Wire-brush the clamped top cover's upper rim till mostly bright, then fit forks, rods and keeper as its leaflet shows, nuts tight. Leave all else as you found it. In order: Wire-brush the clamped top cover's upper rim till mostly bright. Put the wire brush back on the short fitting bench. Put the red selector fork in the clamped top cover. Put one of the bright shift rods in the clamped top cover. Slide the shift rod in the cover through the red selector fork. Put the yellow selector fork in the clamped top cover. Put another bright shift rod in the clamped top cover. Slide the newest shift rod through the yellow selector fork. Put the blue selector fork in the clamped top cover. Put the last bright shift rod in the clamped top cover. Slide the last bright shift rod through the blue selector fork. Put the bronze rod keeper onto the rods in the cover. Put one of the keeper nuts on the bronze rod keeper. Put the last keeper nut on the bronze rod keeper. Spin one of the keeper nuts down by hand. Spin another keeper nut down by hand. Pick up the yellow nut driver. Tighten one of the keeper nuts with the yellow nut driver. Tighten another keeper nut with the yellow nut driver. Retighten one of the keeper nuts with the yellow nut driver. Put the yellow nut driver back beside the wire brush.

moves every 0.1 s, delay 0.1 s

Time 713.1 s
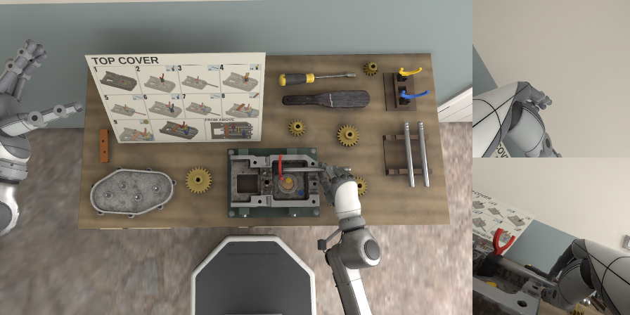C580 R557746286471567568500429570006t516535634i518566636m507549568r489546560e585729150 L426635306579491561561497421104t509510633i525388635m507387635r489387631e359637183

Ri499504499m500499508r500499506
R503499499t500499500m500499504r500499506
R512498500m500500502r500499505
R524498501m500500502r500499504
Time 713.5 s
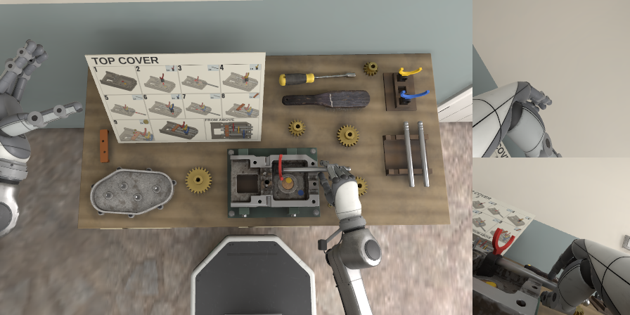C580 R557746286471567568500429570012t515531634i517571635m507547575r489545567e586729150 L426635306579491561561497421104t509510633i525388635m507387635r489387631e359637183

R535498501
R541499500m500500502
R543498500m499500502
R538497502m499500502
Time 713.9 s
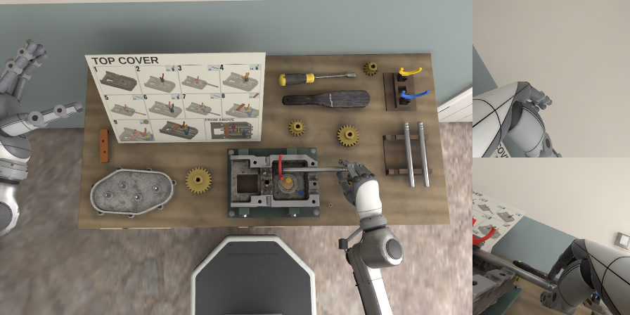C580 R572746286471567568500429570012t515531634i517571635m507547577r489544571e595727150 L426635306579491561561497421104t509510633i525388635m507387635r489387631e359637183

R522493505m500500502
R504490508m500500502
R490491506m500500502
R482495501500500500500
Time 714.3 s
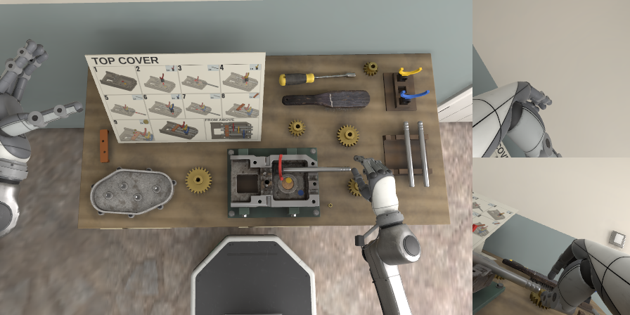C580 R579743289471567568500429570012t515531634i517571635m507547579r489544571e605725152 L426635306579491561561497421104t509510633i525388635m507387635r489387631e359638182

R479498498
R477499498
R476500499t500501500
R477500499
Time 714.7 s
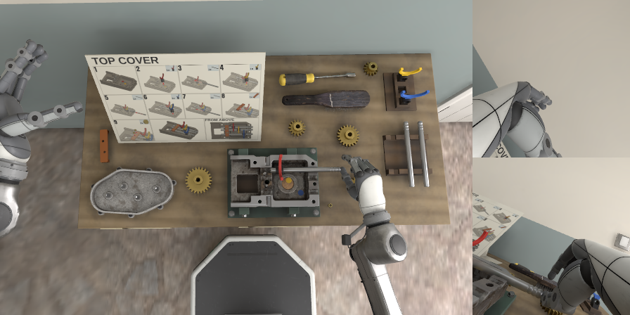C580 R570742289471567568500429570012t515530634i517571635m507547580r489544571e602726153 L426635306579491561561497421104t509510633i525388635m507387635r489387631e359638182

R478499499i499499501
R480499499
R484499499
R489499499
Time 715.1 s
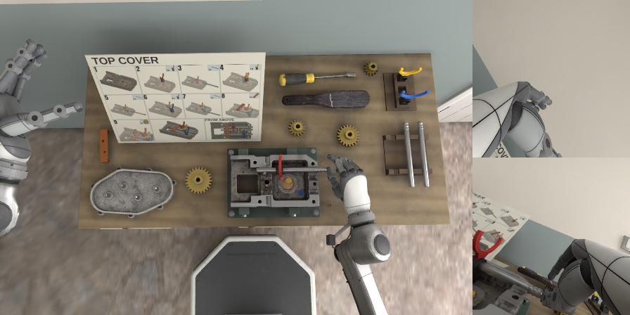C580 R560742289471567568500429570012t515531634i516571636m507547580r489544571e596728154 L426635306579491561561497421104t509510633i525388635m507387635r489387631e359638182

Rt500501501
R499500499
hold
Rt500501500
hold
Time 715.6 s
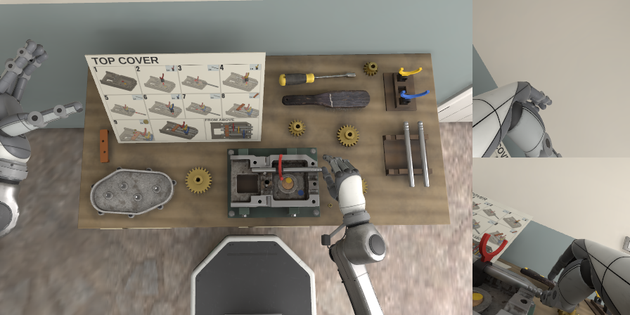C580 R558742289471567568500429570011t515531635i516570636m507547580r489544571e594729154 L426635306579491561561497421104t509510633i525388635m507387635r489387631e359638182

R504497499t500501499
R513488499t499497499i500503499
R523479503500499498500t499492499i500507499
R531473513502495492500t498489500i500510500
R534473524504490486500t498489500i500511500
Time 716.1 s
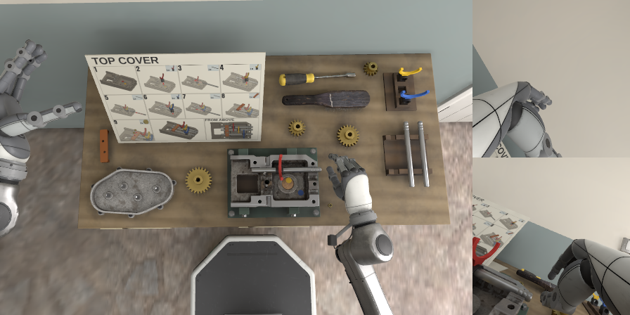C580 R563738289471568568499429570015t515529634i516573635m507547580r489544571e603727156 L425635306579491561561497421104t509510633i525388635m507387635r489387631e359638182

R534479533505487481500t498489500i500511500
R533486538505485478500t498489500i500511500
R533489539505485477500t498489500i500511500
R533490539505484477500t499492500
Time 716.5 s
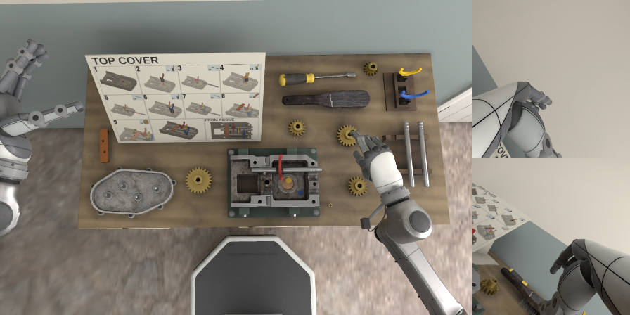C580 R577730302477570568469429563036t513515634i516587635m507547580r489544571e635714176 L426635306579491561561497421104t509510633i525388635m507387635r489387631e359638182

R534492538505484477500i500504500
R534494538505485478500
R534495538505485478500e516472543
R533496539505484477500e510476543
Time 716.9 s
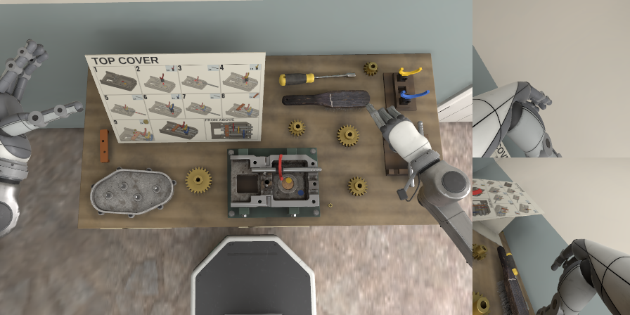C580 R591727319485571569435441547048t511507634i516595635m507547580r489544571e651698196 L426635306579491561561497421104t509510633i525388635m507387635r489387631e359638182

R533498538505484477500e506478543
R533499538505485477500
R534500538505485477500
R533502538505485477500
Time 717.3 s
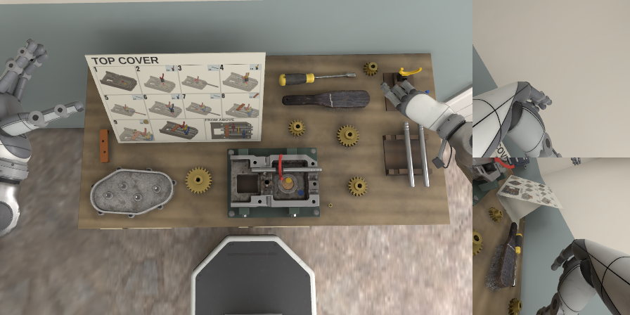C580 R605726336493569572410464525048t511507634i516595635m507547580r489544571e654689213 L426635306579491561561497421104t509510633i525388635m507387635r489387631e359638182

R532506538505485477500
R529510533504487479500
R519516522502491486500
R509518510501496493500
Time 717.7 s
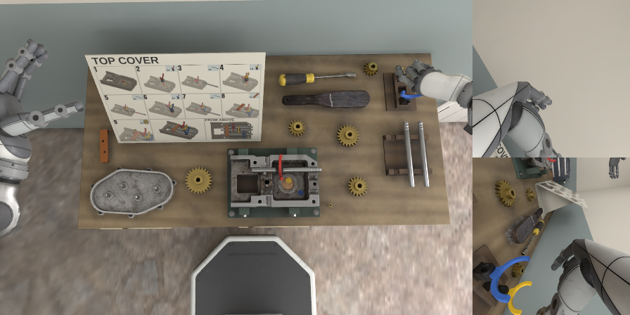C580 R618729352498565576400494503048t511507634i516595635m507547580r489544571e649684231 L426635306579491561561497421104t509510633i525388635m507387635r489387631e359638182

R502511502
hold
R500499498
hold
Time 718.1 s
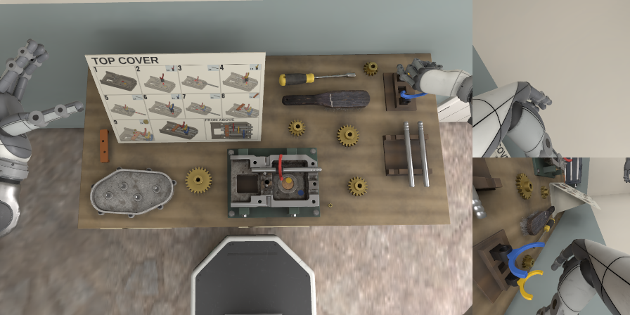C580 R621734355499564577400500499048t511507634i516595635m507547580r489544571e646685235 L426635306579491561561497421104t509510633i525388635m507387635r489387631e359638182

R500503500
R500510502
R499517502
R500518501
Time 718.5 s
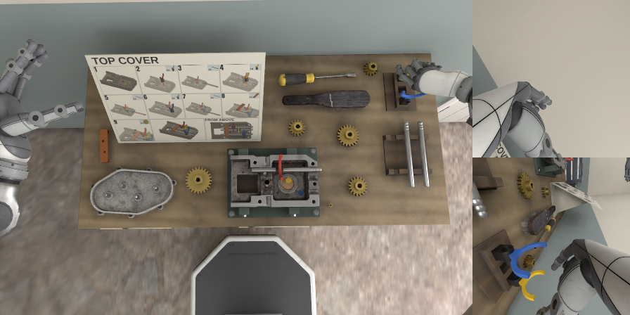C580 R621736355499564577400500499048t511507634i516595635m507547580r489544571e645686236 L426635306579491561561497421104t509510633i525388635m507387635r489387631e359638182

R500514500
R500507499
hold
hold
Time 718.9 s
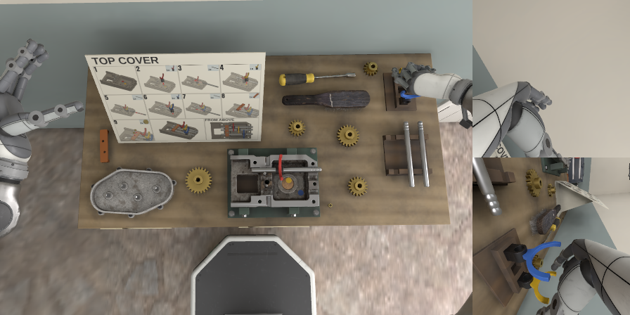C580 R621742356499564577400499499048t511507634i516595635m507547580r489544571e642690237 L426635306579491561561497421104t509510633i525388635m507387635r489387631e359638182

hold
Ri500497500
Rt501503500i500495500
Ri500495500
Ri500495500
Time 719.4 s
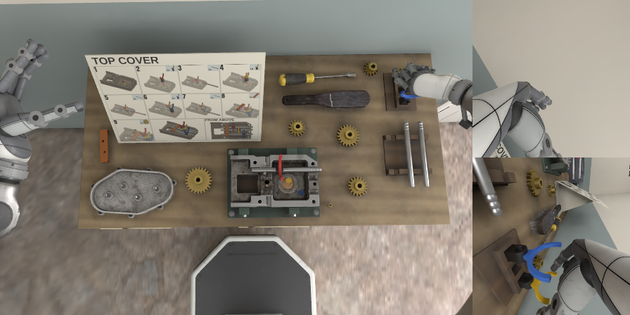C580 R621742356499564577400500499045t512508634i516591635m507547580r489544571e642690237 L426635306579491561561497421104t509510633i525388635m507387635r489387631e359638182

Rt501503500i500495500
Ri500495500
Rt500503500i500495500
Ri500495500
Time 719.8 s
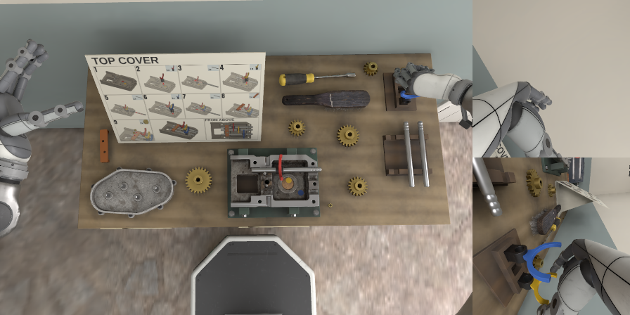C580 R621742356499564577400500499039t512511634i516586635m507547580r489544571e642690237 L426635306579491561561497421104t509510633i525388635m507387635r489387631e359638182

Rt500502500i500501500
Rt500504500i501494500
Rt500512499i501486498m500500497r500500497
Rt501520498i502478496
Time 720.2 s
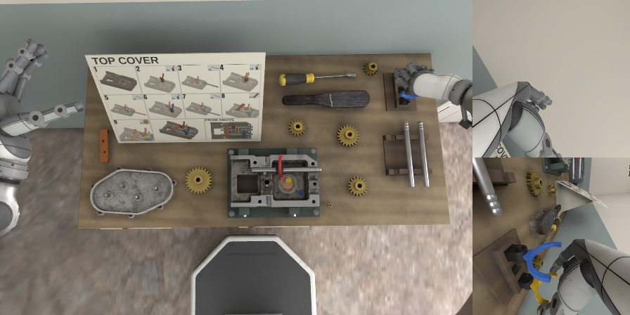C580 R621742356499564577400500499037t512512634i517584636m507547580r489544571e642690237 L426635306579491561561497421104t509510633i525388635m507387635r489387631e359638182

Rt501521498m500500496r500500497
Rt501523497i502478496m500500497r500500497
Rt501523497m500500497r500500497
Rt501523497m500500497r500500497
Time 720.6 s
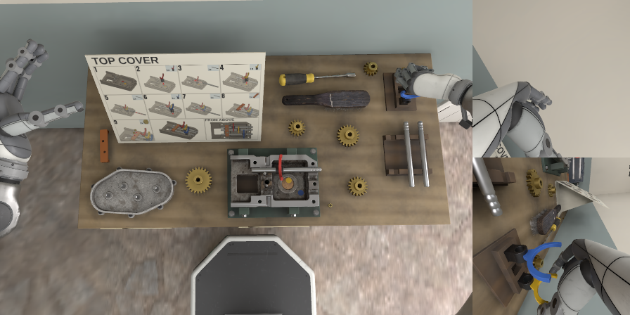C580 R621742356499564577400500499036t512513634i516582635m507547575r489544566e642690237 L426635306579491561561497421104t509510633i525388635m507387635r489387631e359638182

Rt501522496m500500497r500501497
R500496499t501522496m500500497r500501497
R500487499t501522496m500500497r500501497
R500474499t501522497m500500497
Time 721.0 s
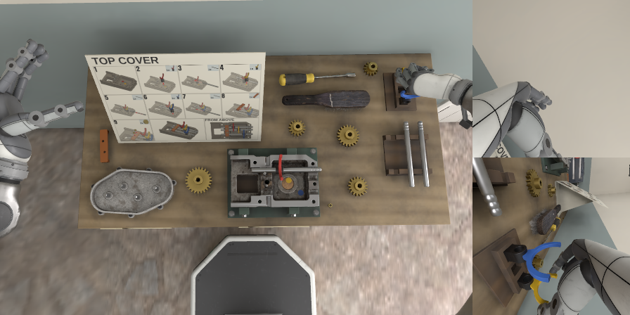C580 R621741356499564576400500499035t512513634i516582636m507547571r489545562e643689237 L426635306579491561561497421104t509510633i525388635m507387635r489387631e359638182

R501460499t501522497m500501497r500501498
R498452496500499500500t501522497
R491451490500495500500t501522497m500501499r500501499
R482459482500489500500t501522497
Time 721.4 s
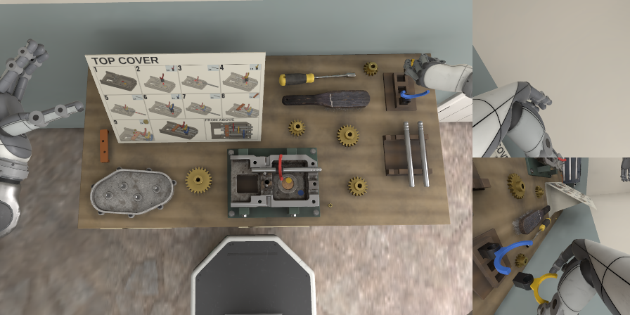C580 R620725355499564576400500498036t512513634i516582636m507548568r489546560e649682236 L426635306579491561561497421104t509510633i525388635m507387635r489387631e359638182

R472477473500483500500t501522497
R464493465500479501500t501522497
R461501462500477501500t501522497
R460501462500476501500t501522497
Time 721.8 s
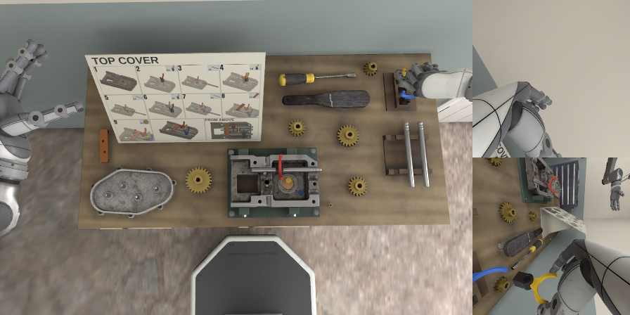C580 R609717345484564575402501479036t512513634i516582636m507548568r489546560e653676232 L426635306579491561561497421104t509510633i525388635m507387635r489387631e359638182

R460501463500476501500t501522497
R459501463500476501500t501522497
R459501463500477500500t501522497
R459501463499476500500t501522497
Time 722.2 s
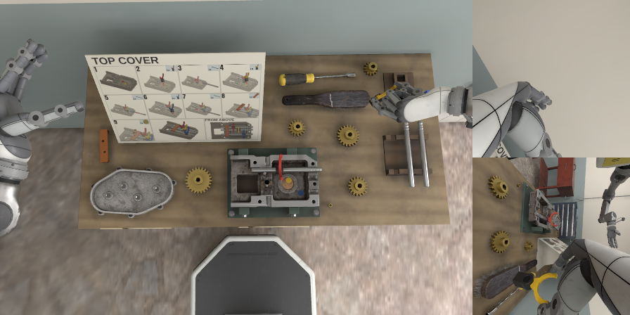C580 R590718328458564564417500445036t512513634i516582636m507548568r489546560e653677231 L426635306579491561561497421104t509510633i525388635m507387635r489387631e359638182

R459501463499476501500t501522497
R459500463500476501500t501522497
R459501463500476500500t501522497
R459501464499476500500t501522497
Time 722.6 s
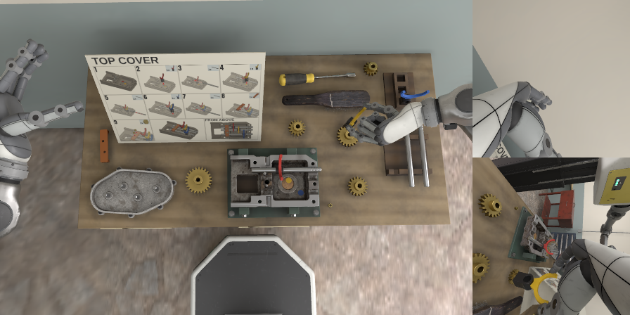C580 R572719312440564547439501421036t512513634i516582636m507548568r489546560e651679233 L426635306579491561561497421104t509510633i525388635m507387635r489387631e359638182

R459501464499477501500t501522497
R459501464499477501500t501522497e481512519
R459500464500476500500t501522497
R458500464500476500500t501522497
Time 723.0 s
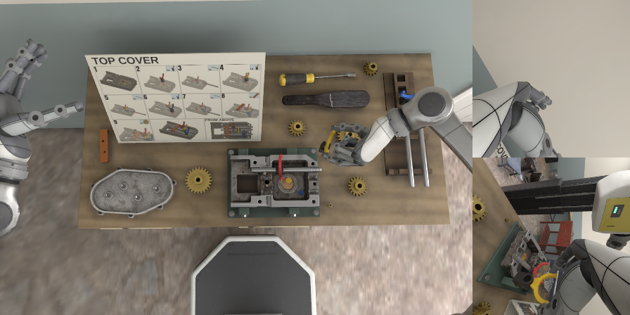C580 R557719299429564528463500407036t512513634i516582636m507548568r489546560e646682240 L426635306579491561561497421104t509510633i525388635m507387635r489387631e359638182

R458501464500477500500t501522497
R463505469499480501500t501522497
R475512479499486501500t501522497
R488516488500492500500t501522497
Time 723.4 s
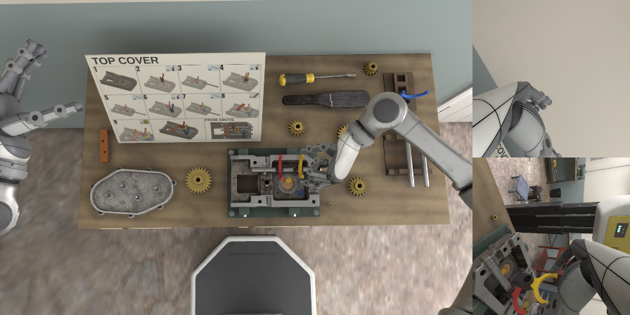C580 R539721283423564502497500400036t512513634i516582636m507548568r489546560e637686249 L426635306579491561561497421104t509510633i525388635m507387635r489387631e359638182

R497511495500497500500t500522497
Rt500522497
Rt500522497
Rt500522497
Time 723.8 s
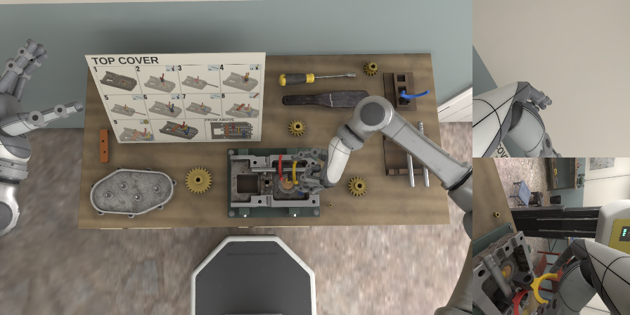C580 R537725281423564499501500400036t512513634i516582636m507548568r489546560e633688250 L426635306579491561561497421104t509510633i525388635m507387635r489387631e359638182

R501501498501500500500t500522497
R501509497503500499500t500522497
R501516496504500499500t500522497
R501519497503500499500t500522497
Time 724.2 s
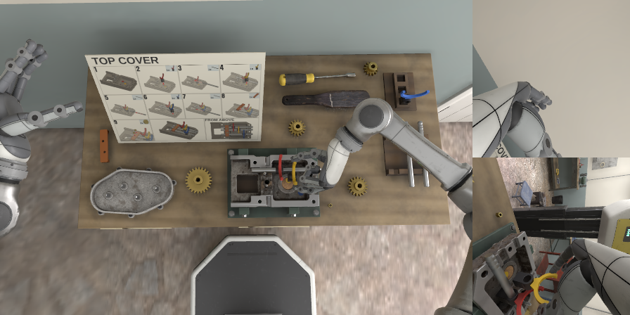C580 R537728280424565500501502400036t512513634i516582636m507548568r489546560e633689250 L426635306579491561561497421104t509510633i525388635m507387635r489387631e359638182

R502518498t500522497
R502513499t500522497
R501507499t500522497
R500502499t500522497
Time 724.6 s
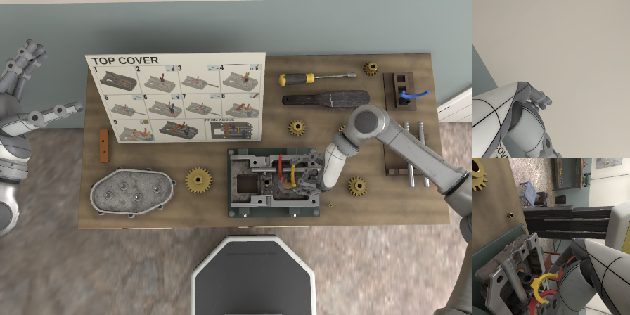C580 R537735280424565501501504400036t512513634i516582636m507548568r489546560e633691248 L426635306579491561561497421104t509510633i525388635m507387635r489387631e359638182

Rt500522497
Rt500522497
R501500499t500522497
Rt500514499i502485498
Rt500503500i500497500
Rt500499500i500501500
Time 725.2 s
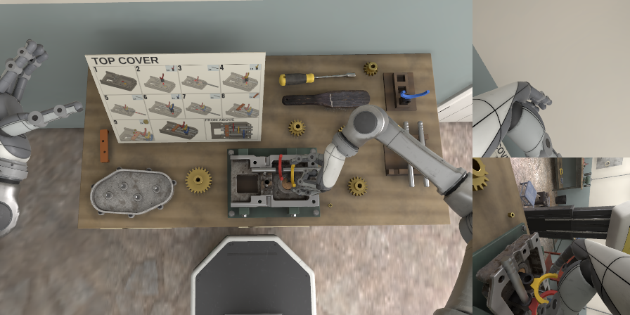C580 R537735280424565502501504400037t512513634i516583636m507548568r489546560e632691248 L426635306579491561561497421104t509510633i525388635m507387635r489387631e359638182

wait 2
Rt500499500i500501500
Rt499497500i500503500
Rt499493500i500510500m500499504r500498504
Rt499495500m500498508r500499506
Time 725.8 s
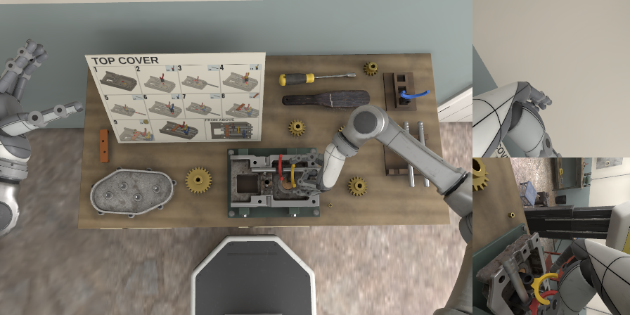C580 R537735280424565502501504400041t512510634i516586636m507548568r489546560e632691248 L426635306579491561561497421104t509510633i525388635m507387635r489387631e359638182

Rt500498500i500505500m500498508r500499507
R501498499t500502500m500500507r500499506
R502492499r500499505
R503486499t500502500m500501503
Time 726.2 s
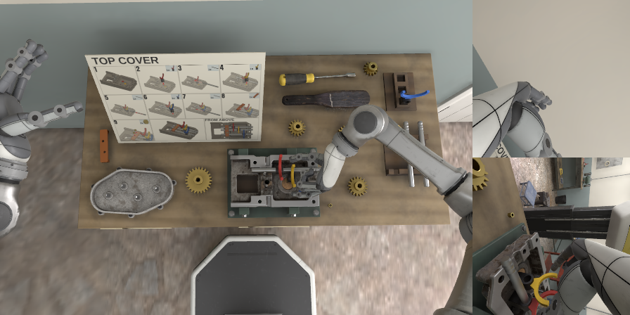C580 R537735280424565502501504400047t511506634i516594636m507546578r489544569e632691248 L426635306579491561561497421104t509510633i525388635m507387635r489387631e359638182

R503485499
R503488499
R502493499
hold
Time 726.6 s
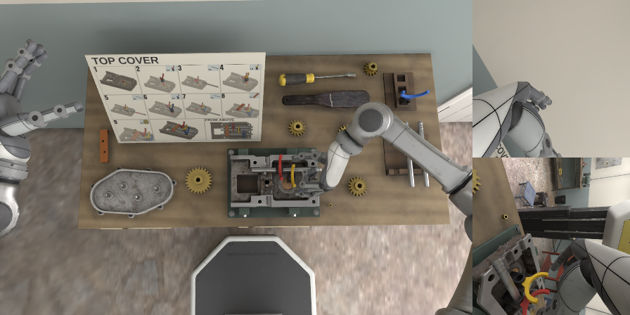C580 R538730280424566502501504400047t512508634i516594636m507547580r489544571e634689248 L426635306579491561561497421104t509510633i525388635m507387635r489387631e359638182

Rr500499501
hold
R504498500499502499500t500502500i500499500
R514493502497507497500t501505500i500496500
R524488505493512494500t501508500i500492500
R534485508490516491500t502510500i500490499
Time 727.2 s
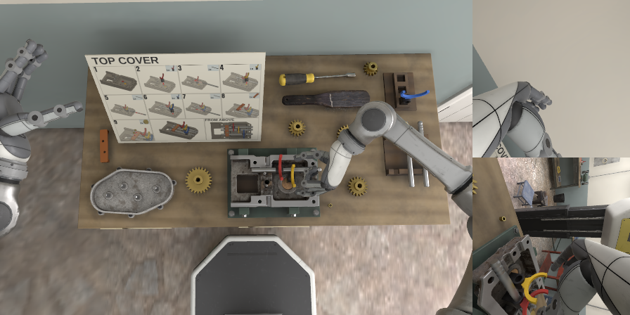C580 R539729280425566502499503400045t512509634i516593636m507547580r489543572e636688248 L426635306579491561561497421104t509510633i525388635m507387635r489387631e359638182

R539486509488519489500t501510500i500489499
R542489510488521488500t501508500i500490500
R541493510488521488500t501507500i500490500
R541496511488520488500t501507500i500491500
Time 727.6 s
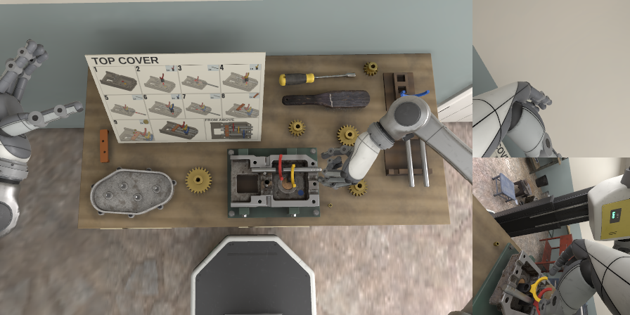C580 R555724285439578510470489405026t514521634i516579635m507547580r489543572e645679243 L426635306579491561561497421104t509510633i525388635m507387635r489387631e359638182

R541499511488520489500t501508500i500495500
R541501512487521489500t500502500i500497500
R541502511487521488500t501503500i500498500
R541504511488521488500i500496499
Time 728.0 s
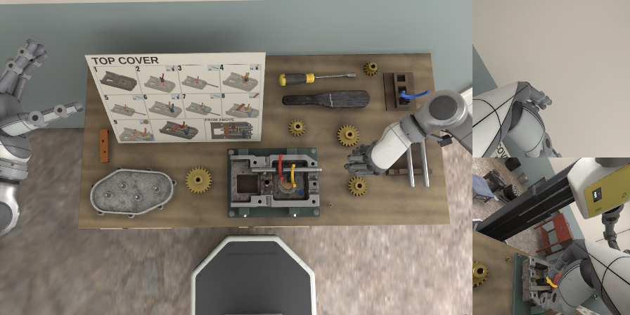C580 R573724290456589510441480421014t515529634i516572635m507547580r489543572e652672237 L426635306579491561561497421104t509510633i525388635m507387635r489387631e359638182

R541506512488520488500t500499500i499500500
R540508512488520488500t500502500i499500500
R540509513488521487500t501506499i501495499r500501499
R540512512488521487500t500500501i500501500
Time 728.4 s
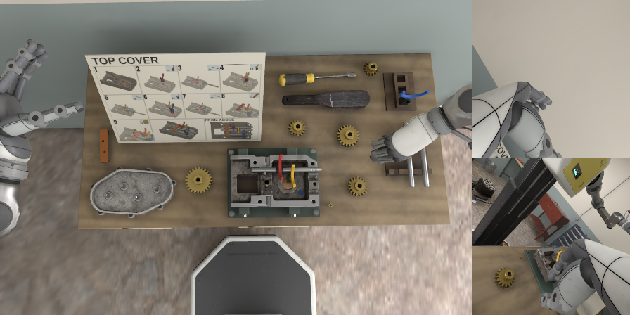C580 R589726294472596504421479443013t515529634i516570635m507547580r489543572e656666235 L426635306579491561561497421104t509510633i525388635m507387635r489387631e359638182

R541514513488521488500t500499500i500501500r500501500
R540518512488520488500t500498501r500500501
R539522512489520488500
R535527511490518488500
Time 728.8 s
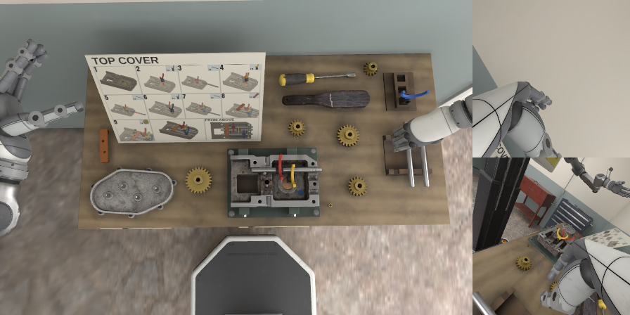C580 R609733300490599490403488477012t515530634i517570635m507547580r489544571e656664236 L426635306579491561561497421104t509510633i525388635m507387635r489387631e359638182

R529529509492514490500
R517527505496508494500
R507521501499503497500
R501512499
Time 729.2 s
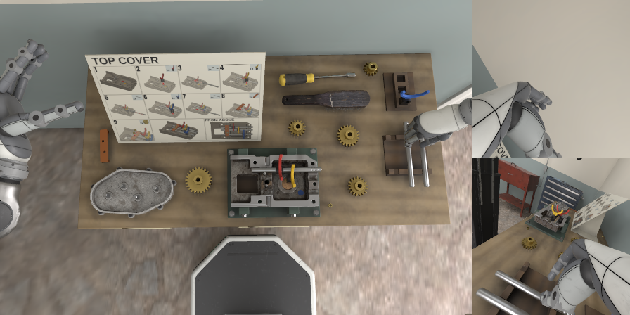C580 R621744304499598479400499498012t515531635i517570635m507547580r489544572e653667240 L426635306579491561561497421104t509510633i525388635m507387635r489387631e359638182

hold
hold
R499499499500500500500
R499502500
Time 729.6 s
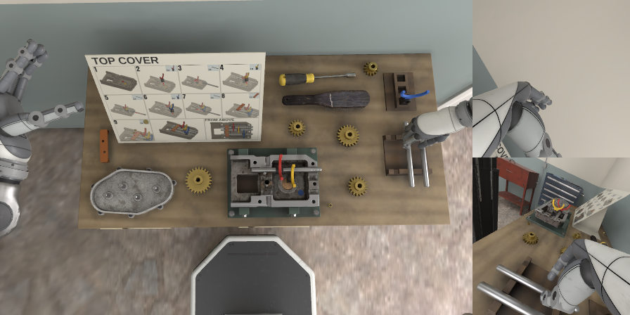C580 R622747304500598479400500499012t515531635i517570635m507547580r489544572e652669240 L426635306579491561561497421104t509510633i525388635m507387635r489387631e359638182

R499510500
R498517500
R499519499
R499515499
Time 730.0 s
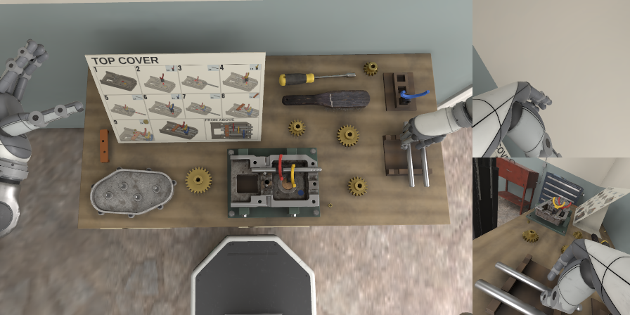C580 R621751304500598479400500499012t515531635i517570635m507547580r489544572e650671241 L426635306579491561561497421104t509510633i525388635m507387635r489387631e359638182

hold
R500501499
hold
hold
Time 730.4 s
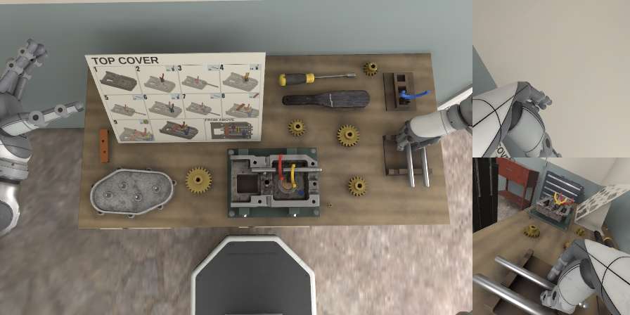C580 R621755304500598479400500499011t515531635i517570635m507547580r489544572e649674242 L426635306579491561561497421104t509510633i525388635m507387635r489387631e359638182

Rt501505500i500499501
Rt501507500i500497501
Rt501507499i500496500
Rt501506500i500493500
Rt500501500i500494500
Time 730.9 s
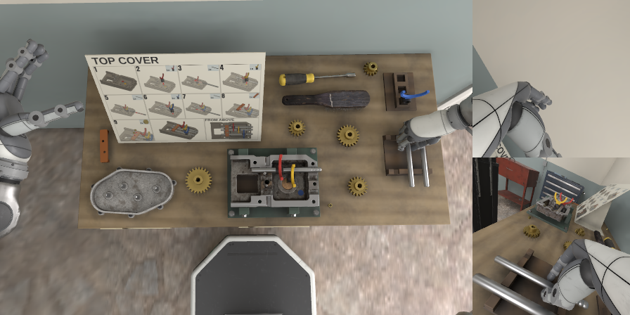C580 R621755304500598479400500499005t516536635i517567636m507547580r489544572e649674242 L426635306579491561561497421104t509510633i525388635m507387635r489387631e359638182

Ri501494500
Rt501505499i501496499
Rt502517495i502487495m500500498r500500498
Rt503527490i504477490m500500496r500500497
